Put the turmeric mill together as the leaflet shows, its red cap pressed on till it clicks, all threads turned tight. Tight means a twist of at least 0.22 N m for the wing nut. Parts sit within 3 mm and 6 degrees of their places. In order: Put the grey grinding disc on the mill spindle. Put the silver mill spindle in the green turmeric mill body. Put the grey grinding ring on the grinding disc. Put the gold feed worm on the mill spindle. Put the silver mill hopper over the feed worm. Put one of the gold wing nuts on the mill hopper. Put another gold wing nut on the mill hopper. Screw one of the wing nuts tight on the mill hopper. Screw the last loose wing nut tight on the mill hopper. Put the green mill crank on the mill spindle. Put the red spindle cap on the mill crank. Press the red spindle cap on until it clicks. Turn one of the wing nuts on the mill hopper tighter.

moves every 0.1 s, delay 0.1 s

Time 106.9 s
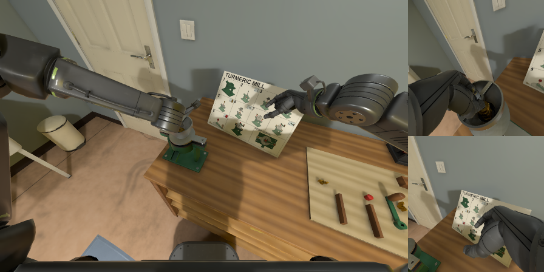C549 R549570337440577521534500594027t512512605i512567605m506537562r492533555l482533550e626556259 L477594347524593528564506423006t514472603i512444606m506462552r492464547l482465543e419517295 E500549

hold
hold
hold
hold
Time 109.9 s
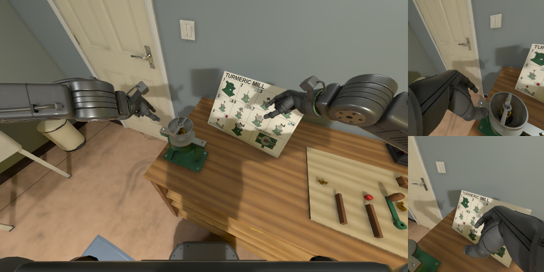C549 R549570337440577521534500594027t512512605i512567605m506537562r492533555l482533550e626556259 L458575339547584525546501411022t512485605i513436606m505463561r492467553l482468548e386526270 E500549

L470484493504510489500l500500501e476534459
L481490495502507493500e488519476
L491495497e496507491
Ll500499501
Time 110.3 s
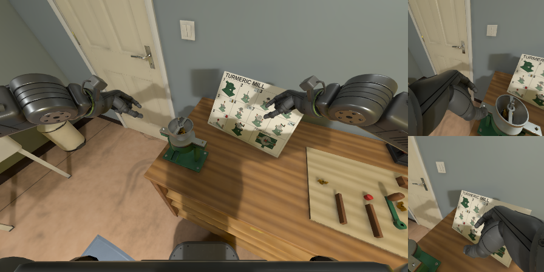C549 R549570338440577522534500594027t512512605i512567605m506537562r492533555l482533550e626556260 L449570337560577522535500406022t512485605i513436606m505463562r492467555l482468549e375540254 E500549

hold
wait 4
L500501499
hold
hold
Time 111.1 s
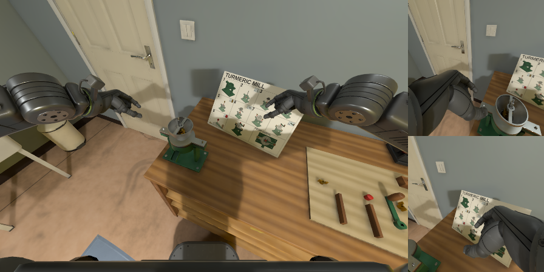C549 R549570338440577522534500594027t512512605i512567605m506537562r492533555l482533550e626556259 L449570337560577522535499406022t512485605i513436606m505463562r492467555l482467550e374540253 E500549

hold
B500499499
B498495490
B496486475
B493476458
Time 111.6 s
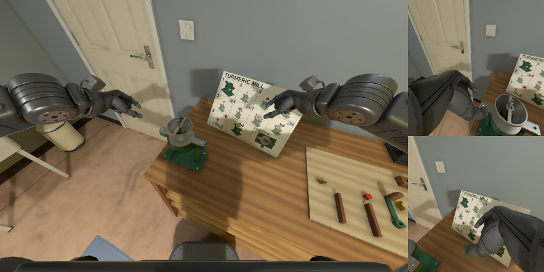C549 R550570337440577521534500594027t512512605i512567605m506537562r492533555l482533550e627556259 L449570337560577522535499406022t512485605i513436606m505463562r492466555l482467550e375540253 E500549

B490469445
B488465438
B488465437
B490468443
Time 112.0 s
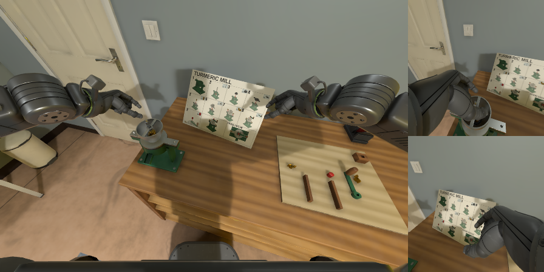C549 R550570337440577521534500594027t512512605i512567605m506537562r492533555l482533550e626556258 L449570336560577522535499406022t512485605i513436606m505463562r492466555l482467550e375540252 E500549

B492474454
B495483470
B498493486
B500494488
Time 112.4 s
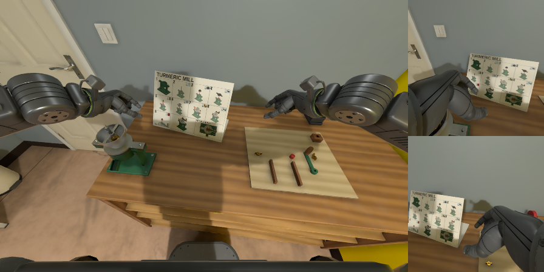C549 R549570337439577522534500594027t512512605i512567605m506537562r492533555l482533550e625556259 L449570337560577522535499406022t512485605i513436606m505463562r492466555l482467550e373540253 E500549

B501485475
B500474457
B500466444
B500462438
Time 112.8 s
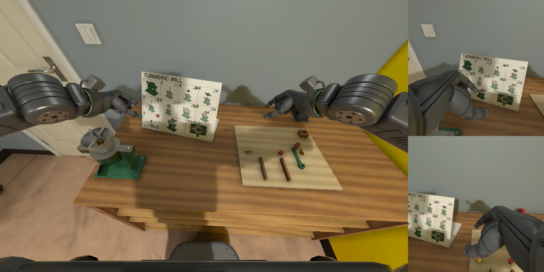C549 R550570337440577522534500594027t512512605i512567605m506537562r492533555l482533550e629556259 L450571337561577522535499406022t512485605i513436606m505463562r492467555l482467550e377540253 E500549

B500462438
B499466443
B500474454
B500483471
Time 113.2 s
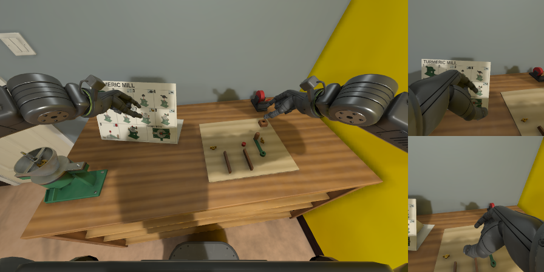C549 R549570337440577521534500594027t512512605i512567605m506537562r492533555l482533550e625556259 L449570337560577522535499406022t512485605i513436606m505463562r492466555l482467550e374540252 E500549

B500493488
hold
hold
hold
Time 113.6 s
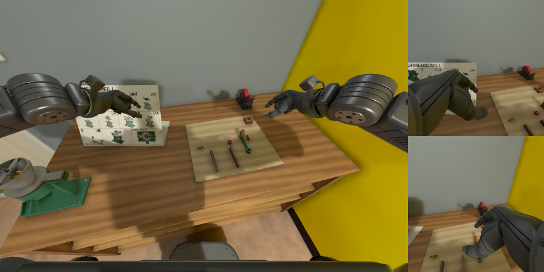C549 R549570337440577521534500594027t512512605i512567605m506537562r492533555l482533550e625556259 L449570337560577522535499406022t512485605i513436606m505463562r492466555l482467550e374540252 E500549

hold
R502502500t500501500i500499500 L503501499t500499500i500502500
R502511505499501498500t500505500i500495500 L507512502500500502500t500498500
R502523511498503497500 L513525506499500503500t501487497i501513497m500500499r500500499l500500499
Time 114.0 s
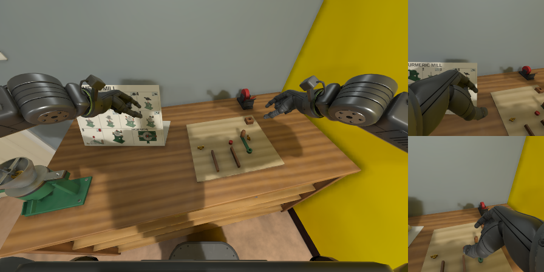C549 R549570338440577522534500594027t512512605i512566606m506537562r492533555l482533550e626556259 L449570337560577522535499406022t512484605i513436606m505463562r492466555l482467550e374540253 E500549

R507537519498505495500t500505500i500494500 L524538510498500505500t500497500i500503500m500500501r500500501l500501500
R512546524497506494500t500501500i500497500 L532546513498500507500t501488497i501512497m500501500r500499500l500500499
R515551526497507493500t501512497i502487497m500500499r500500499l500500499 L537550514498500508500t500504501i500497501m500500501r500500501l500500501e532490559
R515553527496507493500t500502500i500499500m499500500r500501500l500499500 L537552514498500508500e537497560
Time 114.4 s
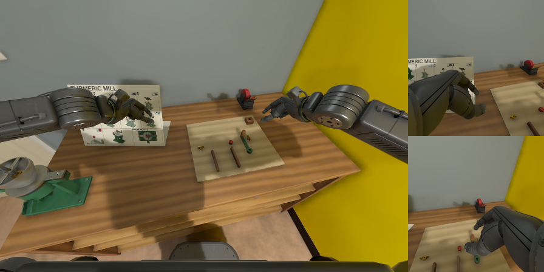C549 R552582344445580522538501592019t513517605i512561606m506537562r492533555l482533550e625560263 L456582340555581520535499406011t513477604i513444605m505463562r492466555l482467550e379537264 E500549

R514553527497507492500t500509498i501491498m500500499l500500499 L537553514498500507500e541504559
R514553527497507492500t499496501i499505501m500500501r500500501l500500501 L537553514498500507500
R515553527497507492500 L537552515498500507500l500500499
R515553527496508493500 L537552515498500508500e551521548
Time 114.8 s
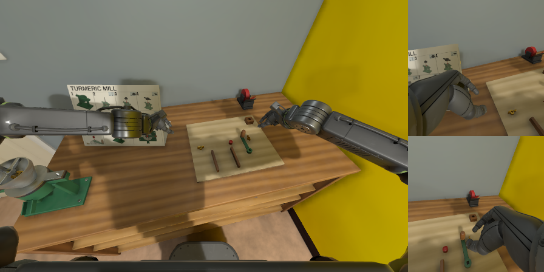C549 R557601354454586522546501589008t513524603i513553604m505536562r492534555l482533550e621567268 L469601346548586517535500406015t513480605i513442605m505463562r492466556l482467551e392538284 E500549

R515552527497508493500e481520523 L537551515498499508500e553523543
R514550526497507493500 L536550514498499507500e554525537
R512543523498506493500 L531543512498499506500
R509534518498505495500 L524534509499500505500
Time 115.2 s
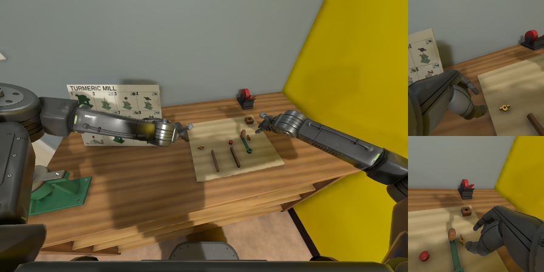C549 R563620364464591522554501584016t512519604i513559605m506537563r492534556l482533551e615573275 L482620352539591515535500406016t513481605i513441605m505463562r492467556l482467550e410545300 E500549

R505520510499503497500 L514520505
hold
hold
hold
